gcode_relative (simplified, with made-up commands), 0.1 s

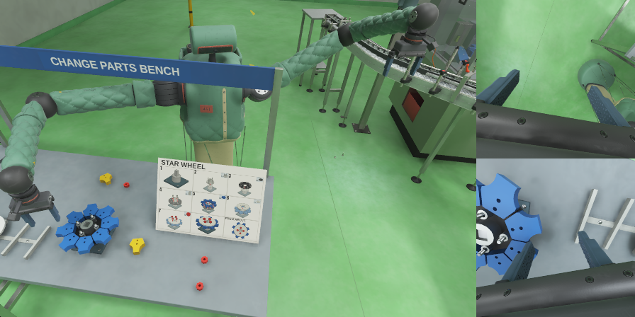R 706 -655 132, 0 0 -100, 17 -98 0, 70. L 418 738 515, 0 0 -100, 0 -100 0, 110. Base. Camera 1390 -73 970, -74 12 -66, 14 99 3

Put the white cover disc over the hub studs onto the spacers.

T1 G91 G1 X-7.6 Y-21.2 Z-4.4 A0.1 B0.0 C2.1 S70.2
T2 G91 G1 X-0.1 Y-0.4 Z0.2
